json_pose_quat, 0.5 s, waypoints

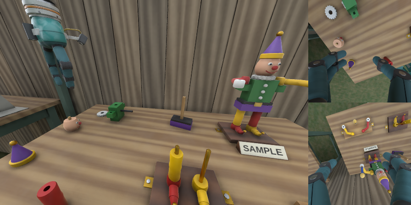R 483 -273 1188, 1 0 -100, -6 100 0, 106, tips 0 -62 146, 12 61 147, -12 61 147. L 358 402 1002, 0 0 -100, -26 -97 0, 60, tips 0 39 146, 12 -38 147, -12 -38 146. Base. Head 25 22. Camera 192 39 1059, 84 39 -38, 42 -91 0
{"right": {"position": [0.483, -0.273, 1.188], "rotation": [0.003, -0.032, 0.999, -0.001], "gripper": 0.106, "thumb": [0.000, -0.062, 0.146], "index": [0.012, 0.061, 0.147], "middle": [-0.012, 0.061, 0.147]}, "left": {"position": [0.358, 0.402, 1.002], "rotation": [0.001, 0.992, -0.130, 0.001], "gripper": 0.060, "thumb": [0.000, 0.039, 0.146], "index": [0.012, -0.038, 0.147], "middle": [-0.012, -0.038, 0.146]}, "base": [0.000, 0.000, 0.000], "head": [0.436, 0.387]}

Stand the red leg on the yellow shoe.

{"right": {"position": [0.431, -0.172, 1.135], "rotation": [0.002, -0.180, 0.984, 0.000], "gripper": 0.074, "thumb": [0.000, -0.049, 0.146], "index": [0.012, 0.040, 0.147], "middle": [-0.012, 0.040, 0.147]}, "left": {"thumb": [0.000, 0.040, 0.146]}, "head": [0.434, 0.387]}
